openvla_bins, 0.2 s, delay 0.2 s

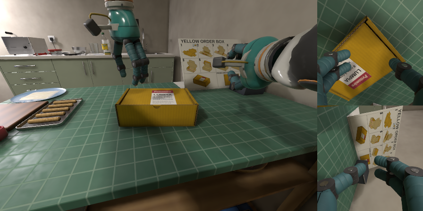R 202 -102 329, 15 -24 96, 0 -97 -24, 12, tips 0 -15 145, 12 15 147, -12 14 146. L -81 -86 345, 1 84 55, -70 -38 60, 60, tips 0 39 145, 12 -38 146, -12 -38 147. Base. Head 0 26. Camera 220, 0 -90 -43

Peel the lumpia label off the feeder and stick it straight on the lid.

128 128 128 128 128 128 26 128 128 128 128 128 128 128 128 128 95 128 124 121 69 86 121 128 128 128 128 128 128 128 128 128 128 128 128 128 128
